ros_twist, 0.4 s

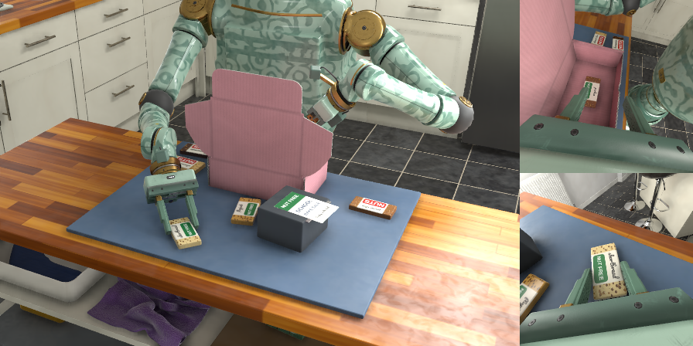R 687 8 26, 59 57 -57, 69 -72 0, 50. L 366 160 154, -2 -72 -69, -100 5 -1, 62. Base. Camera 1703 591 774, -82 -33 -47, -38 93 1

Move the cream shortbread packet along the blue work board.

right_twist: {linear: {x: -0.012, y: -0.011, z: 0.063}, angular: {x: 0.00, y: 0.00, z: 0.00}}
right_gripper: {position: 0.047}
left_twist: {linear: {x: 0.000, y: 0.000, z: 0.000}, angular: {x: 0.00, y: 0.00, z: 0.00}}
left_gripper: {position: 0.062}
cmd_vel: {linear: {x: 0.000, y: 0.000}, angular: {z: 0.000}}
